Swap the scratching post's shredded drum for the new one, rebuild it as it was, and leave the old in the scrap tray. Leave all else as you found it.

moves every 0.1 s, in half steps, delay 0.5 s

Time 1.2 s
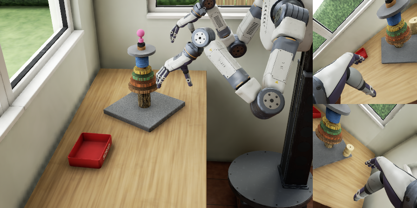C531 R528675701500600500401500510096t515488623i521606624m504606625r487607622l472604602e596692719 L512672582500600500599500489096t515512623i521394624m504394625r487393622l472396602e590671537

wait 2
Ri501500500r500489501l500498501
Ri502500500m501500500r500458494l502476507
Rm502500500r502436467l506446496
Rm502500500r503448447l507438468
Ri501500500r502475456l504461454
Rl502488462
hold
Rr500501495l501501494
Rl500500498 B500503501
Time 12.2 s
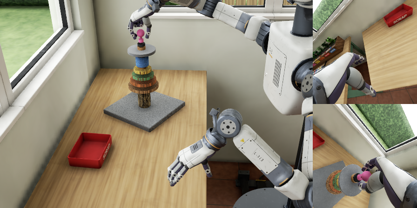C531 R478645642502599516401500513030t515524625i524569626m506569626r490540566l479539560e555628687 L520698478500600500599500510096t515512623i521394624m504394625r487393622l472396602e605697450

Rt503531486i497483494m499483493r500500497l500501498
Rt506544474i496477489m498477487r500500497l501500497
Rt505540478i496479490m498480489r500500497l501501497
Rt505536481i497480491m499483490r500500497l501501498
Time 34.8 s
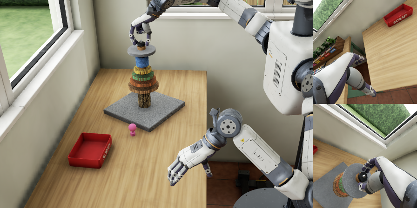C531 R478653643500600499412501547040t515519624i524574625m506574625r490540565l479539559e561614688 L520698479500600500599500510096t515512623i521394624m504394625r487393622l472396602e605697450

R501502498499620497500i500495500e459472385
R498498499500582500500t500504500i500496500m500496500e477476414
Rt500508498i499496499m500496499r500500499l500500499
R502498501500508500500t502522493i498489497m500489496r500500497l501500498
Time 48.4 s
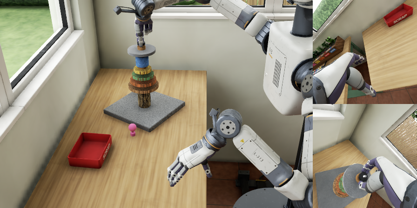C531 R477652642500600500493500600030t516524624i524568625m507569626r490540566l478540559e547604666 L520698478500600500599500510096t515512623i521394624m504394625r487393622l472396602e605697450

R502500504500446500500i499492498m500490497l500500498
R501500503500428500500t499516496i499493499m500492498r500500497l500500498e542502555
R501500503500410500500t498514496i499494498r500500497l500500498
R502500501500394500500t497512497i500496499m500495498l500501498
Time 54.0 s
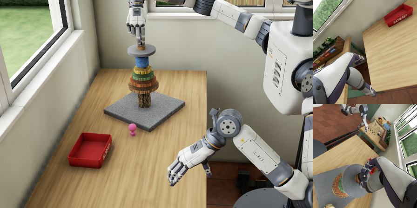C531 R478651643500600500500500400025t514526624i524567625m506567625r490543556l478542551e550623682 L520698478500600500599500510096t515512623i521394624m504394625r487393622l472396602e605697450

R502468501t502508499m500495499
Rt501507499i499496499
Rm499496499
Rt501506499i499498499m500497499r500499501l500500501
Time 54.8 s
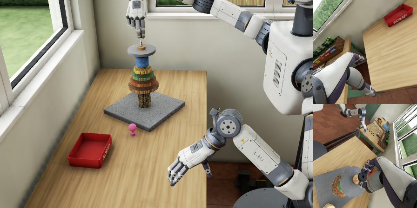C531 R478643643500600500500500400026t515525624i524566626m507567625r490543556l478542551e549620679 L520698478500600500599500510096t515512623i521394624m504394625r487393622l472396602e605697450

R548502454500518500500t501512497i499494499m500495498r501500500e543502545
R560526443500524500500t501517495i499492498m499492497r500501498l500501498e554510553
R561554441500526500500t501515496i499493498m499493497e554522553
R556578445500524500500t500512498m500494498r499501497e549528546
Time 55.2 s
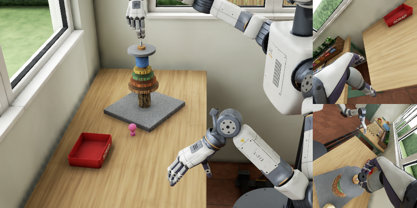C531 R478643643500600500500500400027t515524624i524567625m506567625r490542558l478541552e549620679 L520698479500600500599500510096t515512623i521394624m504394625r487393622l472396602e605697450

R548594452498522499500i499494499l500501498
R541600459498520499500
R538604464500518500500t500511497i499495499m500495498
R534608467500518500500t500508498i499497499m500496499r500500499
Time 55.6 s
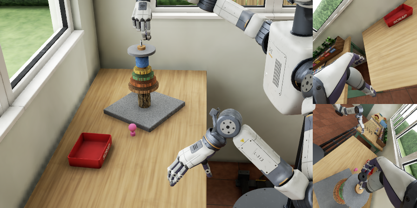C531 R486644635500600500490500401026t515526624i524567625m506566625r490542559l479541554e557621687 L520698478500600500599500510096t515512623i521394624m504394625r487393622l472396602e605697450

R530610469499518502500t500506498m500497499e520526517
R528608473499520502500t500505499i500498499r500500501l501499501
R528608473500520500500r500499502l501499502
R531610472498520499500t501509498i500496499m500496498
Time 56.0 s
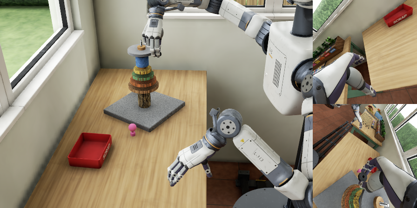C531 R495658626500600500477500403026t515525625i524566625m506566625r490543557l478542552e565627694 L520698479500600500599500510096t515512623i521394624m504394625r487393622l472396602e605697450

R529608471500520500500t501513497i499495499m500494498l501500500
R528608473499520502500t501514497i499494499r500501499l500500499e492520498
R528608473500520500500t501514497m499493498r500501498e484518492
R527610474500518500500t501513497l500501499e478524489
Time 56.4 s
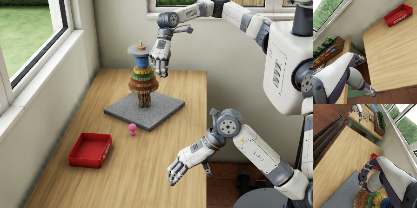C531 R502681619500600500463500407027t515525624i524567625m506567625r490543556l478542551e568632698 L520698479500600500599500510096t515512623i521394624m504394625r487393622l472396602e605697450

R522610478500516500500t501511498e472534485
R514602485499510502500t501510498i499495499m500494498
R507584492t501509498i499496499m500495498
R504566498500502500500t500505499i500498499m500498499
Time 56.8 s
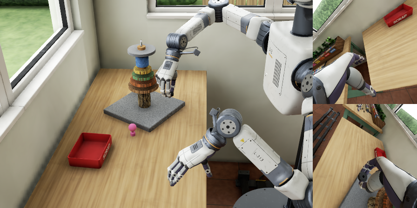C531 R508703614500600500451500413026t515526624i524567625m506567625r490542558l479541552e568637698 L520698479500600500599500510096t515512623i521394624m504394625r487393622l472396602e605697450

R500544500t500501500i500499500m500499500
R500528500t500498500i500502500m500502500
Rt500496500i500504500m500504500
Rt500492500i500510500m500509500r500499502l500499501
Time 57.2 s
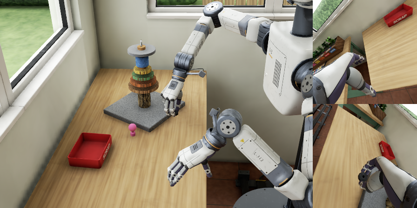C531 R512724609500600500442500419026t515525624i524566625m506566625r490543556l478542551e563643695 L520698478500600500599500510096t515512623i521394624m504394625r487393622l472396602e605697450

Rm500508500l500498503
Rt500496500i500505500r500498506l501498506
Rr500499504l500499504
R500498500l500500502
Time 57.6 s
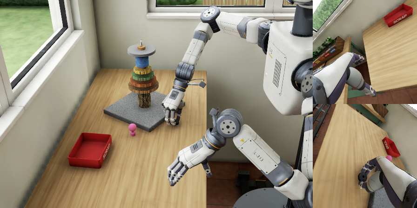C531 R513734609501600500441500419028t515524625i524567625m506567625r490543556l478542551e561648693 L520698479500600500599500510096t515512623i521394624m504394625r487393622l472396602e605697450

R500484500m501500500r500500502l500500502
R499466502
R498440503499504502500r500500502
R496418507497508498500r500500502l501500501e524466519
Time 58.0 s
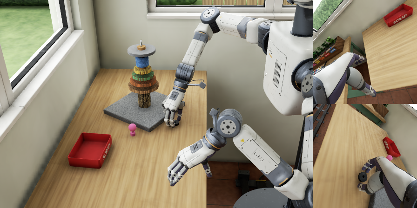C531 R513734609500600500441500419044t515517625i524576625m506576625r490541559l478540554e561648693 L520698479500600500599500510096t515512623i521394624m504394625r487393622l472396602e605697450

R490398513492516498500r500500502l501500501e536462522
R485392517489522496500e541468525
R485388521487528495500r500500501l500499501e546474525
R484386523488530493500r500499501e540476519
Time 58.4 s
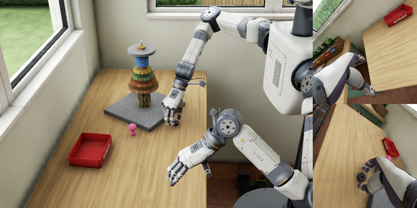C531 R513731609500600500441500419044t515517624i524576625m506576625r490541563l478540557e562647694 L520698479500600500599500510096t515512623i521394624m504394625r487393622l472396602e605697450

R484386523487530495500e536478514
R485388521487528495500
R485388521487528495500
R484388523487528495500
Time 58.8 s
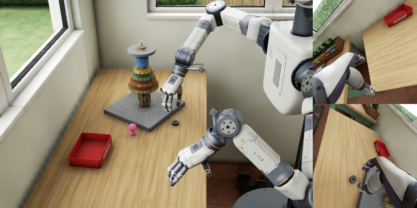C531 R511713611501600495434497425044t515517624i524576625m507576625r490541565l479540559e568640698 L520698478500600500599500510096t515512623i521394624m504394625r487393622l472396602e605697450

R481388524487528495500
R480386525487530495500
R477390531488530493500
R473396537488532493500t500496500i500505500m500505500e504478500
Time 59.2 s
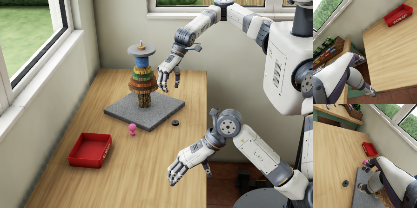C531 R508691615503599486420494440044t515517624i524576625m507576625r490540566l478539559e576636702 L520698479500600500599500510096t515512623i521394624m504394625r487393622l472396602e605697450

R464404548485534494500t500487500i500514500m500514500e505474499
R458414559485534494500e503482499
R452430569485534494500e501488498
R442444577484536492500
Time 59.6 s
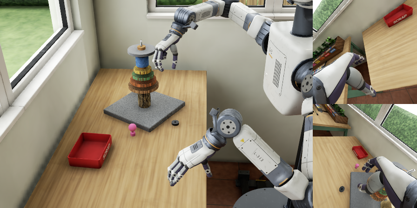C531 R505669619503597476410493458044t515517624i524576625m507576625r490540566l478539559e579634703 L520698479500600500599500510096t515512623i521394624m504394625r487393622l472396602e605697450

R435460585484536495500
R434476587484534495500
R439496566489528496500
R447508538491522495500
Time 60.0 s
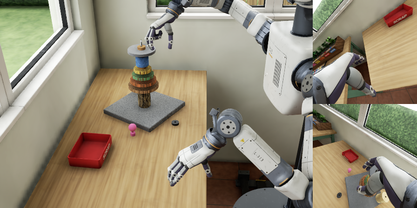C531 R499652626502595468403494477060t515510625i524585626m507585625r490540566l478539559e580629703 L520698478500600500599500510096t515512623i521394624m504394625r487393622l472396602e605697450

R463516503497514498500
R481514482
R494510478
hold
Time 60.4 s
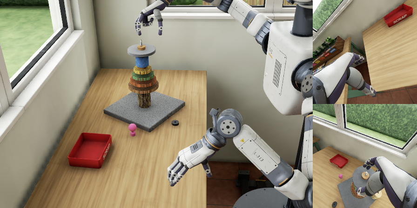C531 R486641643497590457400498503071t515504624i524590625m507590625r490540566l478539559e579628703 L520698479500600500599500510096t515512623i521394624m504394625r487393622l472396602e605697450

hold
hold
hold
Rt500499500i499501500
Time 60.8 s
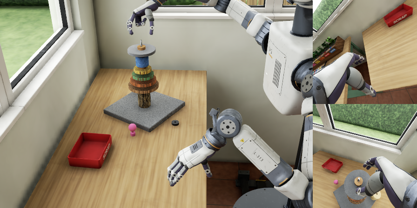C531 R478643646494588454401500514071t515504624i524590625m507590625r490540566l478539559e576628701 L520698478500600500599500510096t515512623i521394624m504394625r487393622l472396602e605697450

Rt500496500i497505500m499488497
Rt501491500i495510500m498469485
Rt500487499i493513499m499457462
Rt500488498i494510498m500468456
Rm501484469
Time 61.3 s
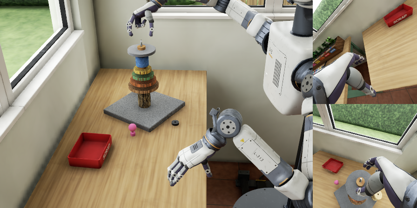C531 R478643645493589454401500514071t515504624i524590625m507590625r490540566l478539559e575628701 L520698479500600500599500510096t515512623i521394624m504394625r487393622l472396602e605697450

Rm501496488
Rm501499494
hold
hold
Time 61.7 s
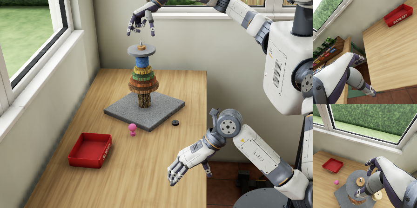C531 R478643645493589454401500514069t515492624i518603625m505551599r490540566l478539559e575628701 L520698479500600500599500510096t515512623i521394624m504394625r487393622l472396602e605697450

R500518500t500506502i499497501
R499536497t500518502i499489500
R500554496i500489500
R499558495i500491499e509508505
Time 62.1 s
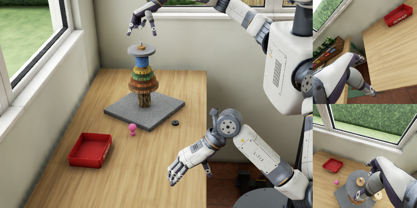C531 R478643645493589454401500514070t515488623i516602625m506543578r490540566l478539559e575628701 L520698479500600500599500510096t515512623i521394624m504394625r487393622l472396602e605697450

R499550497t500509499i500491499
R500536496t500511500i500488500
R499520497t500512500i500487500
Rt500511500i500487500
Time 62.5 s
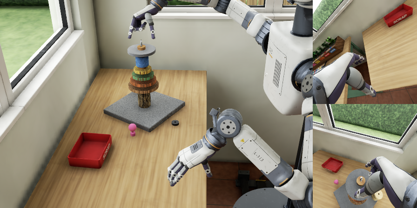C531 R478647644494589454401500514055t515498625i515594626m506544574r490540566l478539559e576629701 L520698478500600500599500510096t515512623i521394624m504394625r487393622l472396602e605697450

R500504500t500509500i500488500
Rt500509500i500493500
Rt500508500i500495500
Rt500501499
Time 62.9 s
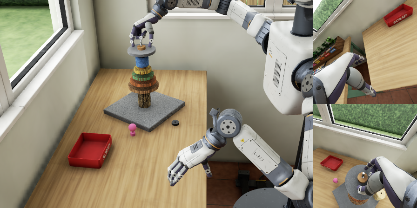C531 R478656643494589454401500514035t515512624i515581625m506544574r490540566l478539559e577630702 L520698479500600500599500510096t515512623i521394624m504394625r487393622l472396602e605697450

Rt501508498i502487497m500500497r500501498l501501498
R498494499t501516495i503479493r500500497
R500480500i503482494m500500497l501501497
R500458500t500508498i501491497m500500497r500500497
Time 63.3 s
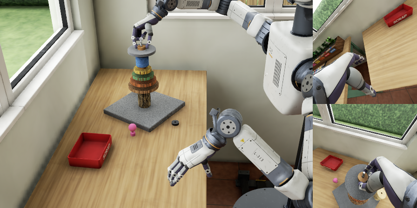C531 R478657643493588454401500514019t515523625i515569626m507544574r490540566l478539559e577631702 L520698478500600500599500510096t515512623i521394624m504394625r487393622l472396602e605697450

R500436500t501508498i501492498m500500497r500500497l501500498
R501428498t501509498i501490498m500500497r500500497l500500498
R501432498t501508498i501492498m500500497r500500497l500500498
R500452500t502511498i502489497m500500497l500500498
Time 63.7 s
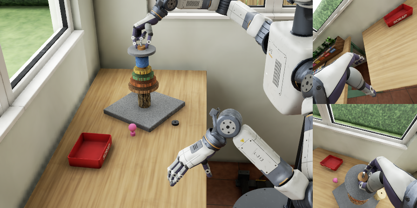C531 R478657643494589454401500514016t515524624i515567625m507544572r490540564l479540558e577631702 L520698479500600500599500510096t515512623i521394624m504394625r487393622l472396602e605697450

R502476501t502513497i502486496m500500497r500501497l500501498
Rt502516496i502484495m500500497l500501498
Rt502519495i502482494l500501498
Rt502521494i503480493m500501498r500501499
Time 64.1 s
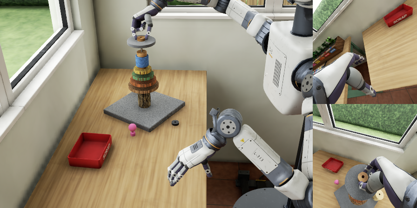C531 R478647643493588454401500514017t515523624i515567625m507544569r490540561l479540555e575628701 L520698479500600500599500510096t515512623i521394624m504394625r487393622l472396602e605697450

R502498501t503522494i504479493l500501499
R512490512498504499500t503524493i504476492r499501499
R528484524498508499500r499501499
R550484544500518500500
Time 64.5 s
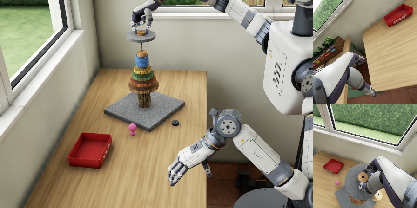C531 R478641643493589454401500514017t515523624i515566625m507544564r490541558l478541552e574626700 L520698479500600500599500510096t515512623i521394624m504394625r487393622l472396602e605697450

R570494558500526500500
R579520566500534500500
R578550565500534500500
R568578557500532500500
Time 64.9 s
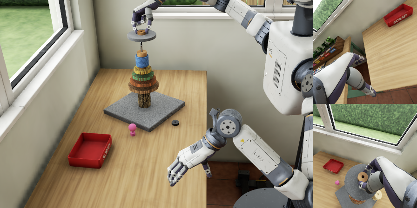C531 R479640645493588454401500515017t515524624i515566625m507545563r490542557l478542551e575627700 L520698478500600500599500510096t515512623i521394624m504394625r487393622l472396602e605697450

R559596549500528500500
R550608541501526498500
R542612535501524498500e575550503
R537612531501524498500e567544501
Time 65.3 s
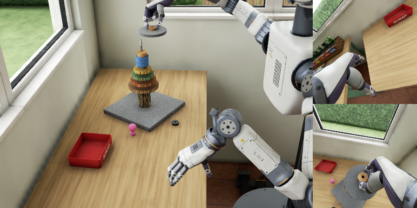C531 R492641656484588456406500533017t515523624i515566625m507545563r490542556l478542551e587632706 L520698479500600500599500510096t515512623i521394624m504394625r487393622l472396602e605697450

R536612529500524500500e563540496
R538614530500526500500
R536614529500526500500
R538616530500526500500
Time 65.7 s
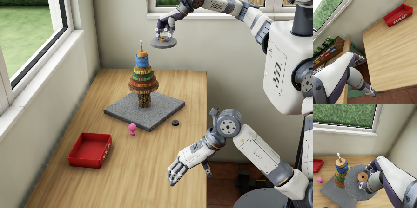C531 R502657665477588459413500549017t515523624i515566625m507545563r490542556l478542551e604644710 L520698479500600500599500510096t515512623i521394624m504394625r487393622l472396602e605697450

R536616529500526500500e537514492
R536614529500526500500e532514493
R535612528500526500500e513494498
R531612526501524498500e491470507
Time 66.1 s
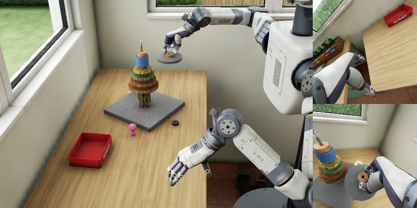C531 R509679671470588463422500563017t515523624i515566625m507545563r490542556l478542551e617651709 L520698479500600500599500510096t515512623i521394624m504394625r487393622l472396602e605697450

R525614520501520498500e463460511
R515600514e445464509
R508584507t502519495i503482494e442472507
R503560502t500506499i501494499e452480506
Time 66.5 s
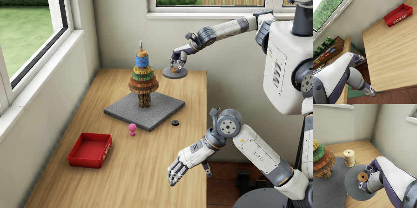C531 R516704678464588470436500577017t515523624i515566625m507545563r490542556l478542551e625654708 L520698479500600500599500510096t515512623i521394624m504394625r487393622l472396602e605697450

R502538501t500499500i500501500
R500518500t500497500i500503500
Rt500495500i500505500
Rt500492500i500511500m500499505r500500503l501498502
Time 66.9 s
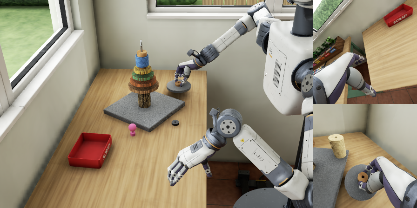C531 R520725682461588474445500583017t515523624i515566625m507545563r490542556l478542551e620648709 L520698479500600500599500510096t515512623i521394624m504394625r487393622l472396602e605697450

Rt500492500i500510500m500498507r500499504l500499503
Rt500496500m500498508r500498507l501498505
Rm499500506l500499503
R500492500i500500501m499501504r500500504
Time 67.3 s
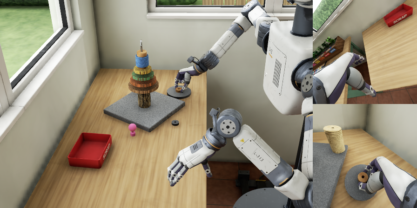C531 R521732682461588474445500583020t515521624i515568625m507545563r490542556l478542551e613645710 L520698479500600500599500510096t515512623i521394624m504394625r487393622l472396602e605697450

R500474500i500499500r500500502l500500502e513492501
R495450497500498500500t500498500i500503500r500500502
R486426492500492500500m500500501r500500502
R471410483500484500500l501500502
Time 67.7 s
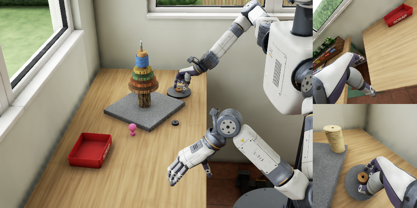C531 R521732682461588474445500583032t515514624i515579625m507542571r490541562l478540555e613645710 L520698479500600500599500510096t515512623i521394624m504394625r487393622l472396602e605697450

R455404473500474500500
R443404466500468500500
R437404465500464500500
R436406462499464502500
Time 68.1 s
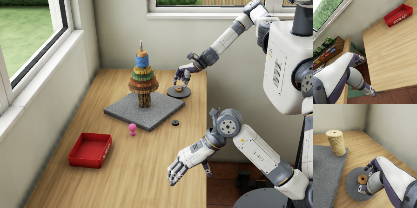C531 R520727682461588474444500583032t515514624i515579625m506544573r490540565l478540557e615644710 L520698479500600500599500510096t515512623i521394624m504394625r487393622l472396602e605697450

R436406462499464502500
R438406463500464500500
R438404463500464500500
R436404462500464500500
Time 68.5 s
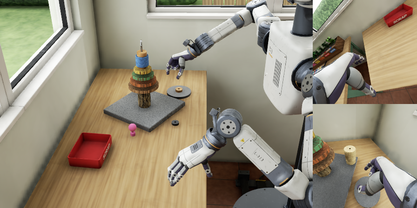C531 R512707676467589468431500572035t515512624i515582625m506543574r490541566l479539559e617643710 L520698479500600500599500510096t515512623i521394624m504394625r487393622l472396602e605697450

R439406461500464500500
R439406461500464500500
R439406461500464500500
R441416455500466500500
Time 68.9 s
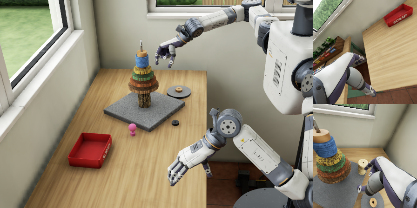C531 R500689668475588460415500553035t515512624i515582625m506543574r490541566l479539559e610642710 L520698479500600500599500510096t515512623i521394624m504394625r487393622l472396602e605697450

R445434444499470502500e419478475
R457464435499480502500e433480476
R473498435500490500500e456488483
R488522451
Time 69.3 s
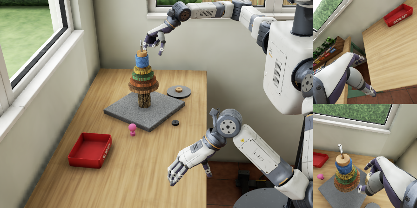C531 R488670660486588456405500531035t515512624i515582625m506543574r490541566l479539559e596641709 L520698479500600500599500510096t515512623i521394624m504394625r487393622l472396602e605697450

R496528472
R498524487t500512500i500488500
R500514496
Rt500502500i500498500
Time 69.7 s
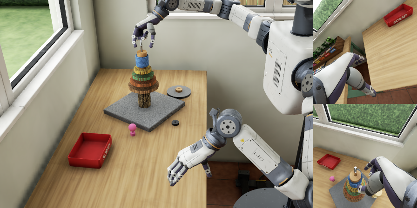C531 R479659649494588453401500514035t515512624i515582625m506543574r490541566l479539559e580637704 L520698478500600500599500510096t515512623i521394624m504394625r487393622l472396602e605697450

R500502500t501506499i501494499m500500499r500500499
Rt501515497i502485497m500500497r500500497l500500498
Rt502526493i503475493
Rm500500497r500500497l501500497
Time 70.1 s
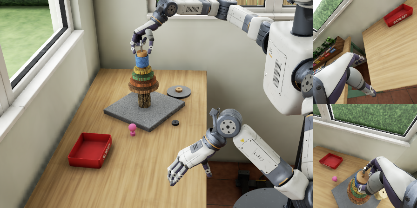C531 R478664644494588454401500513028t515517624i515576625m506543574r490541566l479539559e577637703 L520698479500600500599500510096t515512623i521394624m504394625r487393622l472396602e605697450

R500498500t502525493i503476493m500500497r500500497
R500490500m500500497l501501498
R500478500m500500497r500500497l500500498
R500460500m500500497l500500498
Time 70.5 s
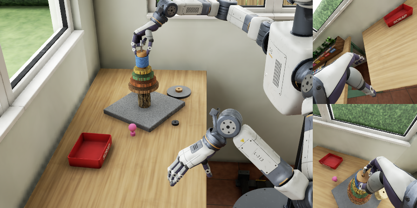C531 R478664643494588453401500513021t515521624i515572625m506543572r490541564l479540558e577638703 L520698478500600500599500510096t515512623i521394624m504394625r487393622l472396602e605697450

R500442500
R500428500m501500497r500501497l500501498
R500426500
R498434499
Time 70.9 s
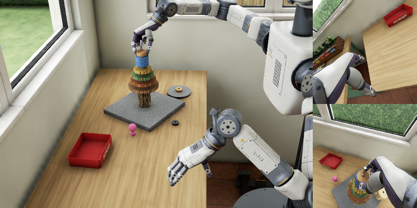C531 R478664644494588453401500513020t515522624i515572625m506543569r490540562l479540556e577637703 L520698479500600500599500510096t515512623i521394624m504394625r487393622l472396602e605697450

R500450500m500501498r500501498l500501498
R500472500
hold
Rt503525493r500502499
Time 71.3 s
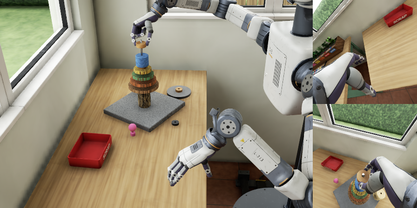C531 R478652644494588453401500514020t515522624i515572625m506544565r490541558l478540553e575635702 L520698479500600500599500510096t515512623i521394624m504394625r487393622l472396602e605697450

R500500500
hold
R502498508500502500500
R507496523500508500500
